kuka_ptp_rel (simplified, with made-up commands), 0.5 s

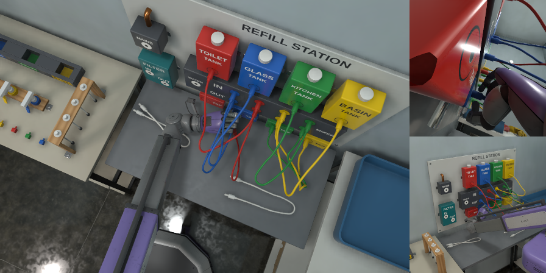R joints -1 61 258 -110 -91 132, 756 -205 890, 29 -90 -32, -10 -36 93, 9, tips 18 28 104, 18 67 105, 6 35 85, -9 31 77, -18 32 69. Torso joints 709. Base. Camera 377 -174 2017, 25 6 -97, 23 -97 -1

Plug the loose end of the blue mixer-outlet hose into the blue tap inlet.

PTP_REL {A1 -2.20, A2 0.10, A3 -10.3, A4 1.67, A5 -0.60, A6 -1.65}
GRIP(7.7)
SET_index({index_x -0.1, index_y -0.9, index_z 0.2})
SET_middle({middle_x 0.4, middle_y 0.2, middle_z 1.0})
SET_ring({ring_x 0.8, ring_y 0.2, ring_z 0.0})
